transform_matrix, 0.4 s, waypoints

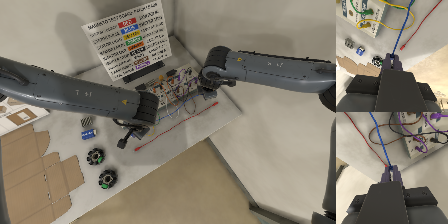R 563 -211 150, 26 -18 -95, 96 18 23, 11. L 380 138 150, -1 31 -95, -68 -70 -22, 11. Base. Head -3 66. Camera 219 -3 736, 40 -2 -92, -5 -100 0
right matrix: -0.126 0.957 0.261 0.563 0.968 0.177 -0.180 -0.211 -0.218 0.230 -0.949 0.150; gripper: 0.011
left matrix: 0.731 -0.682 -0.006 0.380 -0.647 -0.697 0.310 0.138 -0.215 -0.223 -0.951 0.150; gripper: 0.011
base: 0.000 0.000 0.000
head: -0.052 1.159

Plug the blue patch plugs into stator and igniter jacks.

right matrix: 0.096 0.957 0.272 0.586 0.980 -0.139 0.146 -0.088 0.177 0.253 -0.951 0.172; gripper: 0.000
left matrix: 0.865 -0.426 0.267 0.456 -0.471 -0.872 0.134 0.161 0.175 -0.242 -0.954 0.172; gripper: 0.000
head: -0.053 1.159
